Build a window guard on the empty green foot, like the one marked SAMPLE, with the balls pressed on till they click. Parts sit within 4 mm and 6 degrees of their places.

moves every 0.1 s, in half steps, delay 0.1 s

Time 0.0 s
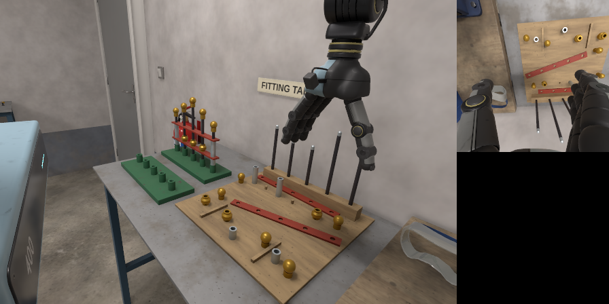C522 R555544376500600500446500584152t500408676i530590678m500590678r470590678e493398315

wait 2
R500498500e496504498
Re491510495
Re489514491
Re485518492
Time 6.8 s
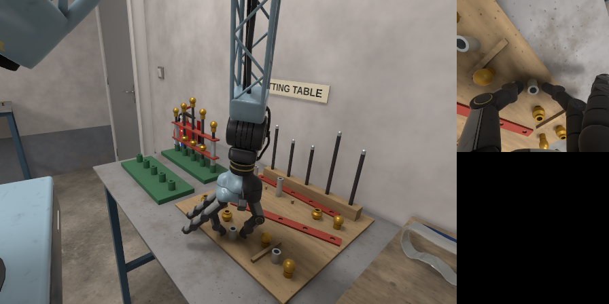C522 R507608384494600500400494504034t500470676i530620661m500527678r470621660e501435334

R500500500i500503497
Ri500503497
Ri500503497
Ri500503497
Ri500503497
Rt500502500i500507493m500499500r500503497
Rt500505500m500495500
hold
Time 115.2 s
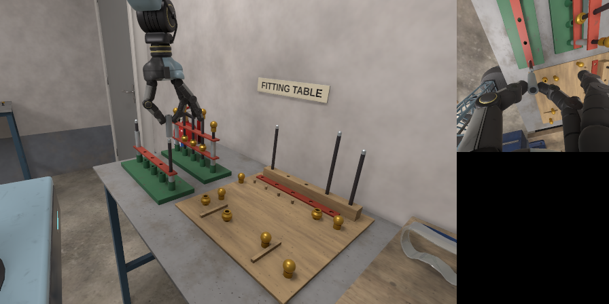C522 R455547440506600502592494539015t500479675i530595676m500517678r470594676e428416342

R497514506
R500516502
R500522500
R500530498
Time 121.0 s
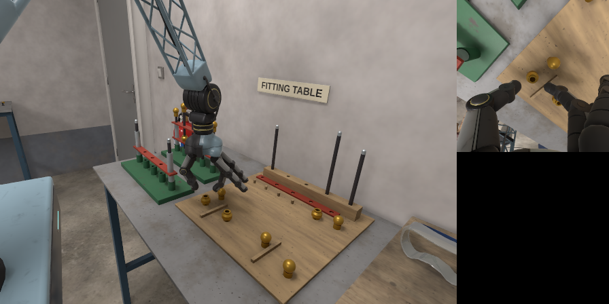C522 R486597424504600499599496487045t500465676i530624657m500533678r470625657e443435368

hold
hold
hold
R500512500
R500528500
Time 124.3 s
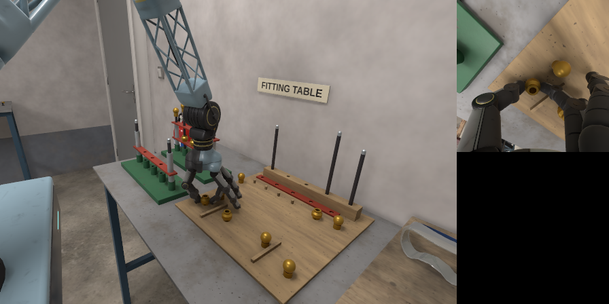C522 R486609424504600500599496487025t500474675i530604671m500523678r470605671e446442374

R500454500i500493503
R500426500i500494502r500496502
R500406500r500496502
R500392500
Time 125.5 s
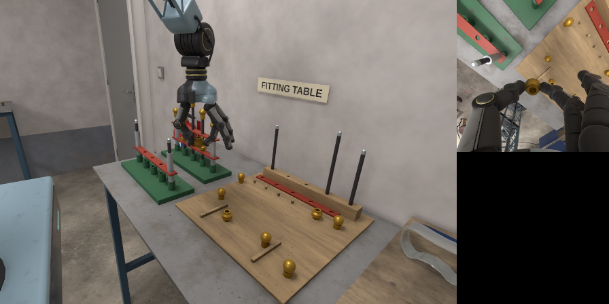C522 R479558430504600500599496487025t500474675i530594676m500523678r470595676e433419348

R419480569
R415504571
R415518571
R417530567
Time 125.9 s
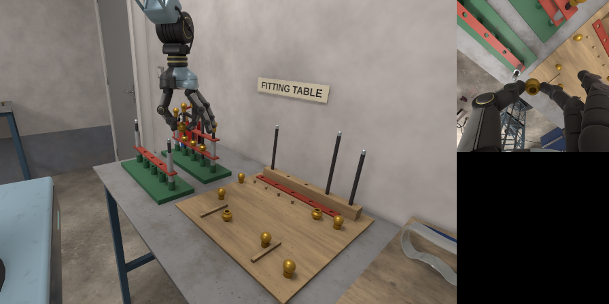C522 R463553444504600499599495488025t500474675i530594676m500523678r470595676e426422352

R419538567
R421544567
R423544567
R422546565
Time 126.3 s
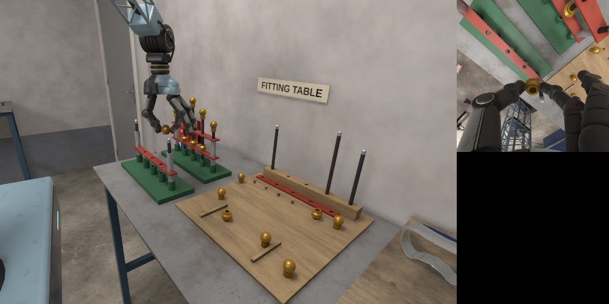C522 R444562459504600499599495488025t500474675i530594676m500523678r470595676e417433365

R422548563
R424552562
R428554560
R434560555
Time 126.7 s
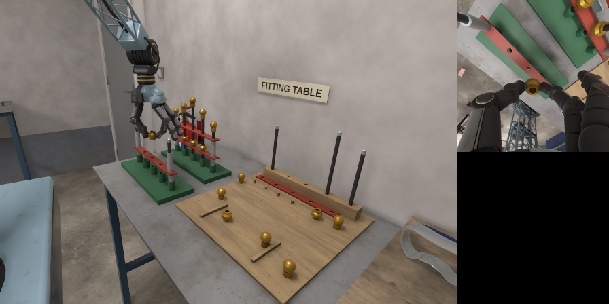C522 R429572472504600498599495488025t500474675i530594676m500523678r470595676e411445376

R441562547
R461556532
R482542518
R494522505
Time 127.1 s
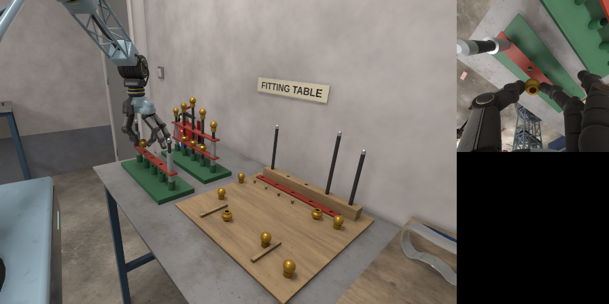C522 R418583480505600498599495488025t500474675i530594676m500523678r470595676e407454382

R498506500
hold
hold
hold
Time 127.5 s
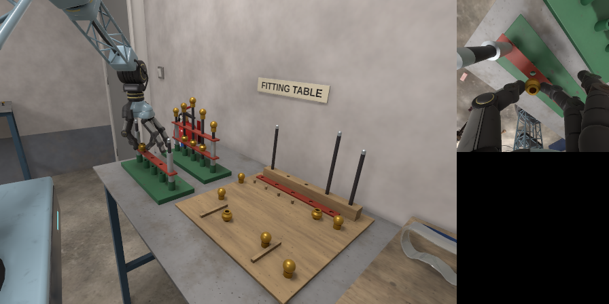C522 R418586481504600499599496488025t500474675i530594676m500523678r470595676e406456383

hold
R503504510
R504508520
R504512522
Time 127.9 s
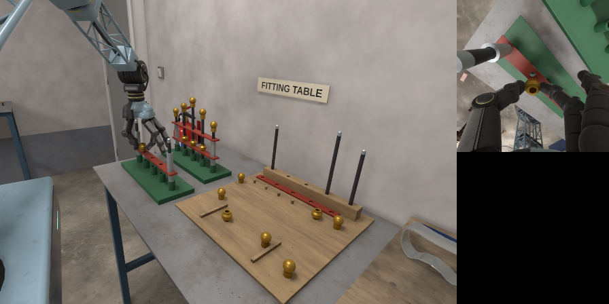C522 R418586482504600499599496488025t500474675i530594676m500523678r470595676e406456384

R504510516
R503508506
R502508502
hold
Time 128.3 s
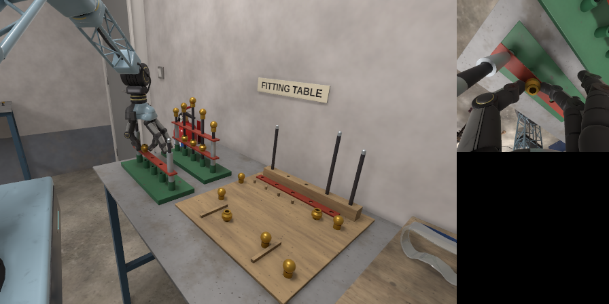C522 R419589485504600499599496488025t500474675i530594676m500523678r470595676e407460387

R500500500
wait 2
Rt500506498m500491497
Rt500499500m500499500
Rm500501500
hold
Rt500499500m500501500
Ri500502499m500501500r500502499
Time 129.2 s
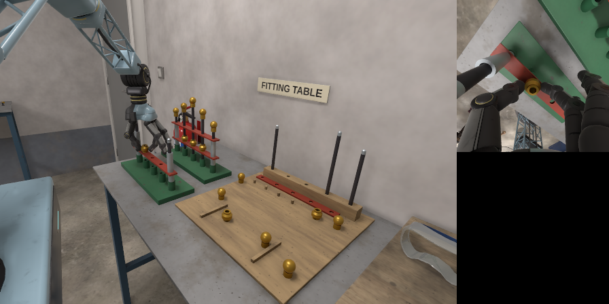C522 R419589485504600499599496488029t500472676i530594676m500525678r470595676e407460387

Rt500495500i500506498m500506500r500505497
Rt500492500i500517491m500508500r500516491
R500500500i500520489r500517490
Rt500496500i500519488r500516490
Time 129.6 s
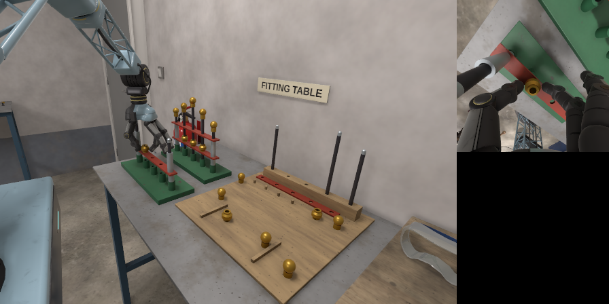C522 R419589485504600499599496488038t500468676i530602673m500530678r470601673e407460387

Rt500499500i500513490r500512491
Ri500507494r500510493
Ri500505496r500507494
Rr500504496
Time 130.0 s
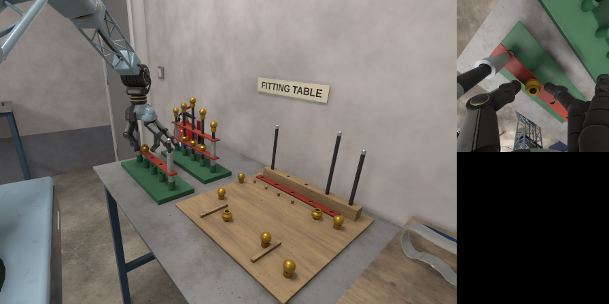C522 R419589485504600499599496488045t500465676i530622659m500533678r470622659e407460387

Rr500501499
Rr500503497
Ri500502498r500503497
R500496498i500502498r500505496
R502478498r500503497
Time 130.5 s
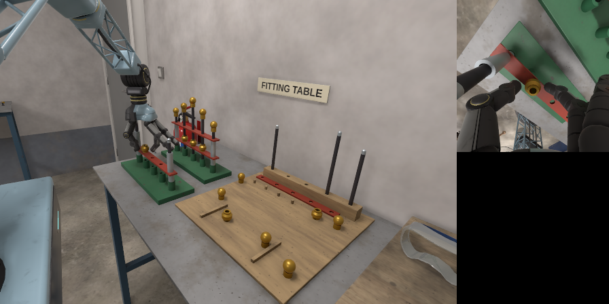C522 R419589485504600499599496488045t500465676i530623658m500533678r470620661e407460387

R504452496
R511424489r500505496e499458472
R520406480i500503497r500505496
R537402466
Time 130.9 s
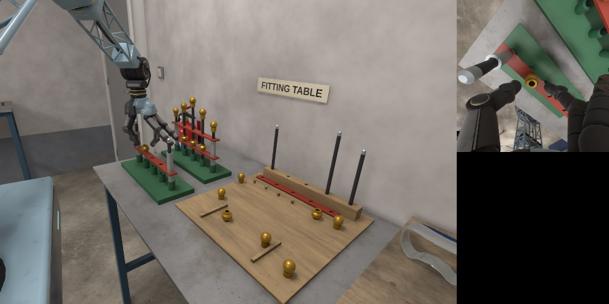C522 R420578484504600500599496488045t500465676i530623659m500533678r470621661e407452381

R551408452r500503497
R564424439
R571438432
R578456425
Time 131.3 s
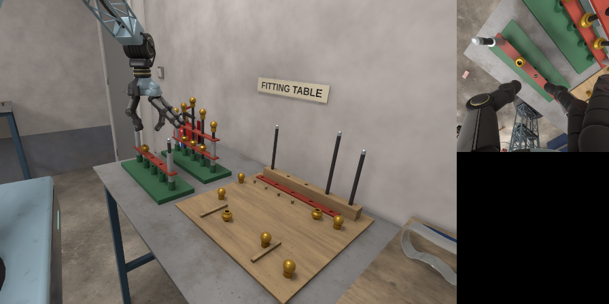C522 R428562476504600500599496488045t500465676i530622659m500533678r470624657e411441373

R582468423
R582480421
R582486421
R584492419
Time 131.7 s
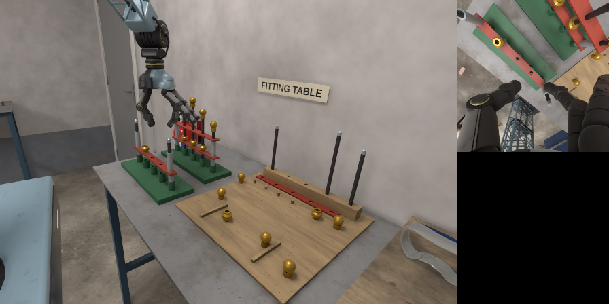C522 R446555458504600500599496488045t500465676i530622659m500533678r470625657e421427359

R584496419
R586500418
R584502419
R584504419e526478463
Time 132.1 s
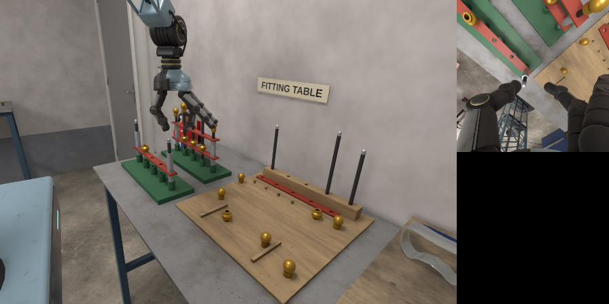C522 R461554444504600500599496488045t500465676i530622659m500533678r470625657e426422353

R584506419
R582514421
R584522421
R580536425
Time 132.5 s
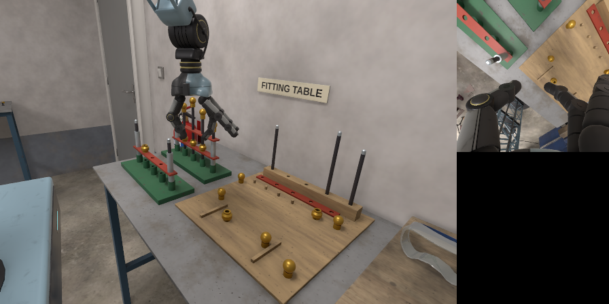C522 R480557425504600500599496488045t500465676i530622659m500533678r470625657e435417344

R575546428
R567562432
R562576439
R551590450
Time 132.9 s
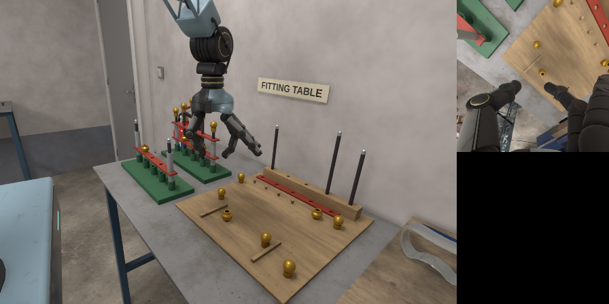C522 R494565413504600500599496488045t500465676i530622659m500533678r470625657e441418344

R540600461
R525604475
R516598484
R507580491
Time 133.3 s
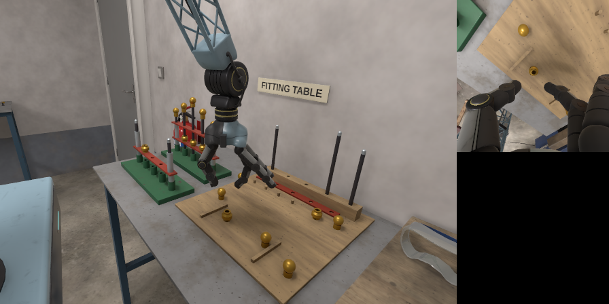C522 R502585405504600499599496488045t500465676i530622659m500533678r470625657e450425354

R503556494
R500528498
hold
hold
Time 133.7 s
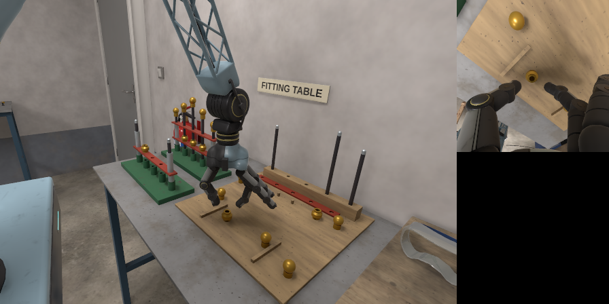C522 R503598403504600499599496488045t500465676i530622659m500533678r470625657e455431361

hold
hold
hold
R500514500
R500528502
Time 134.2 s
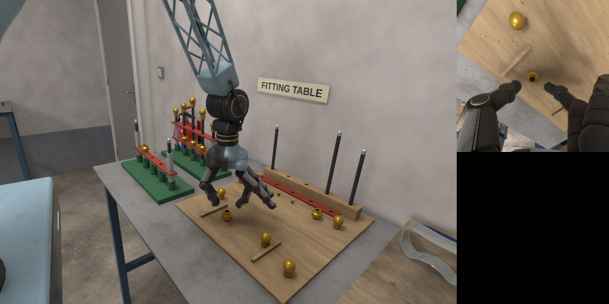C522 R503598403504600499599496488045t500465676i530622659m500533678r470625657e455431360

R500542502500502500500
R500544502
R500540498
R502530500
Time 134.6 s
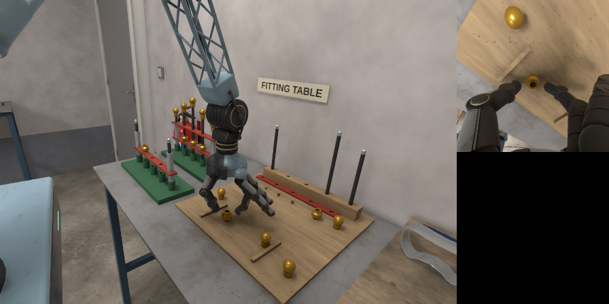C522 R503605404504600499599496487045t500465676i530622659m500533678r470625657e458435365

R500516500
R500506500
hold
R500500498
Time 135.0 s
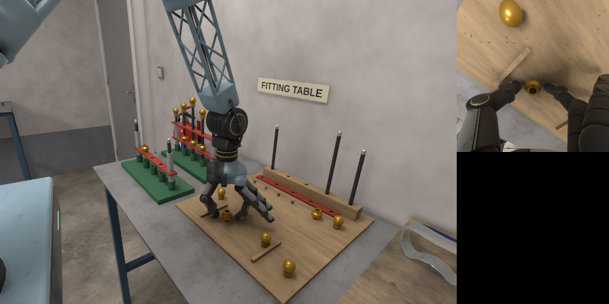C522 R503609404504600499599496487045t500465676i530622659m500533678r470625657e460438367

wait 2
Rt500503500i500502498m500496500
Rt500505500m500495500
Rm500495500
Rt500505500i500503497m500495500
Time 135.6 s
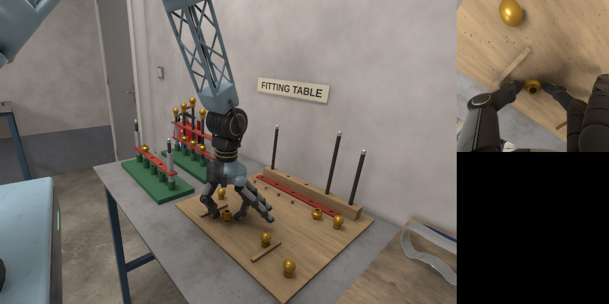C522 R503609404504600499599496487038t500468676i530621660m500529678r470625657e460438367

Rt500505500m500495500
Rt500505500m500495500
Rt500504500m500495500
Rt500499500m500499500
Rt500504499i500503498m500493498r500498502
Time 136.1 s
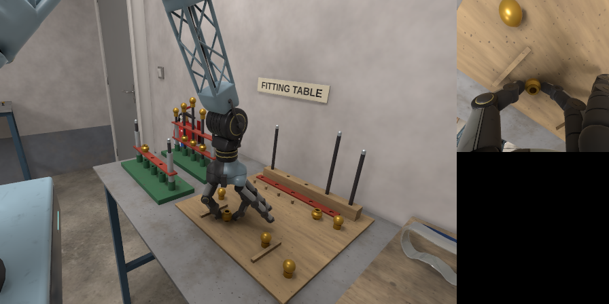C522 R503609404504600499599496487028t500473676i530621660m500524679r470625657e460438367

Rt500508497i500499501m500486495r500493506
Rt500512496i500494505m500482493r500493506
Ri500492506m500484494r500492506
Rt500512497i500491507m500483494r500492506
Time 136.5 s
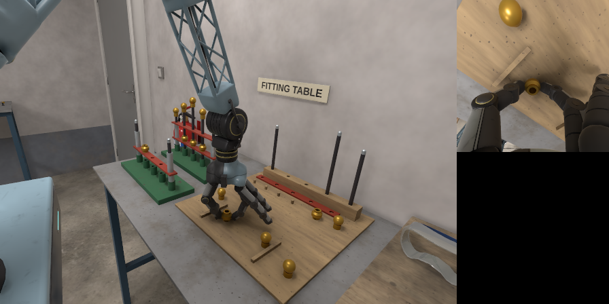C522 R503609404504600499599496487025t500474675i530618663m500522678r470619662e460438367

Ri500493505r500492506
Ri500492505r500492505
Ri500495503r500492505
Rt500511496i500495503r500492505
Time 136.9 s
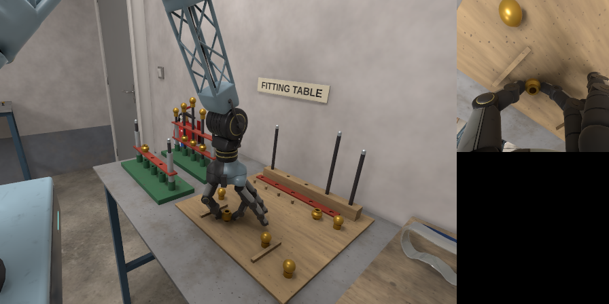C522 R503609404504600499599496487025t500474676i530608670m500522678r470608669e460438367

R500496500i500494503r500492505
R500478500r500492504
R500456502i500495503r500495502
R497426506i500495502r500497501
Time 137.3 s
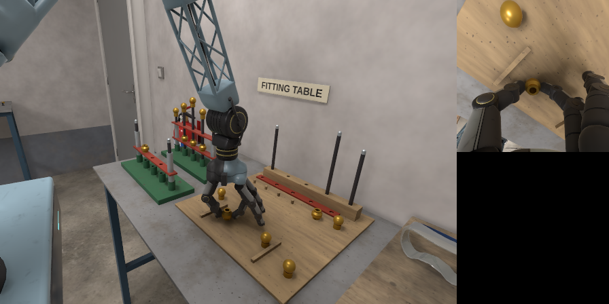C522 R503606404504600499599496487025t500474676i530601673m500522678r470599675e459437366

R491406511r500497501
R486396522
R481396532i500497501r500498501
R473406547
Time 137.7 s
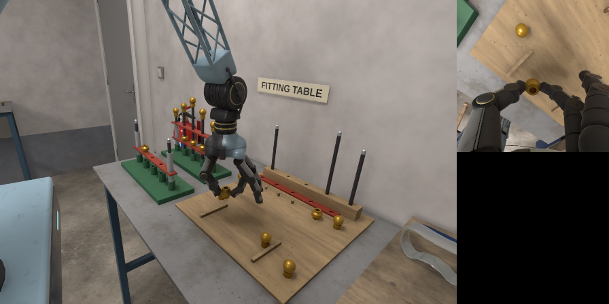C522 R501588407504600500599496487025t500474676i530597675m500522678r470596676e451428357

R466416560
R458434575
R453450586
R445468590e461514528
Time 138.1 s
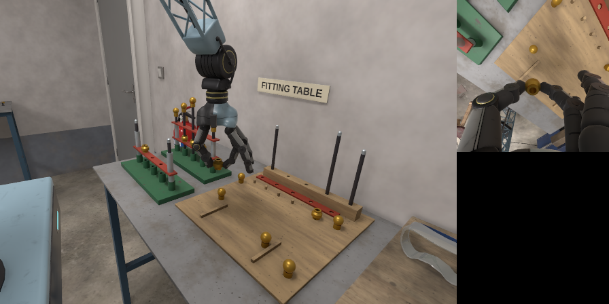C522 R493571422504600499599496487025t500474675i530595676m500522678r470595676e441423353

R441478591
R435482589
R431484584
R424482579502498500500
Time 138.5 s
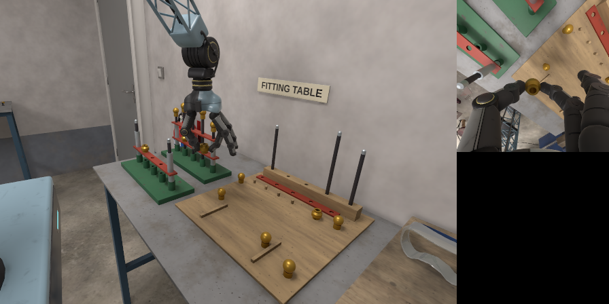C522 R482567438504600499599496487025t500474675i530595676m500522678r470595676e435426359

R417480571
R410480564
R406482556
R403484549
